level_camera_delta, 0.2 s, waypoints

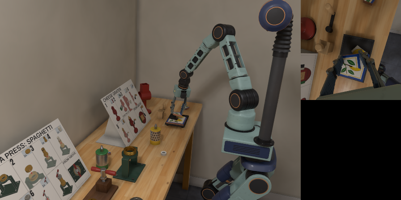R 199 705 1741, -12 97 23, 98 7 19, 55. Base. Camera 782, 1 34 94, 100 -3 0

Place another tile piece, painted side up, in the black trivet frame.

R534504533498527494490
